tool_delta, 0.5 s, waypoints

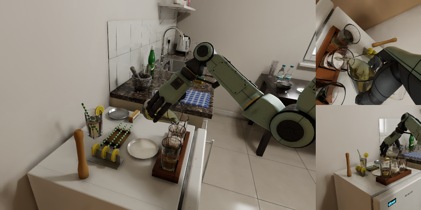R 62 353 653, -20 89 42, -68 18 -71, 91, tips 21 5 149, 28 117 151, 6 112 150, -16 111 146. Camera 527, 4 45 89, 100 -9 0

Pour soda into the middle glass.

R500499496501496500485t501537496i501489502m498487499r500500500
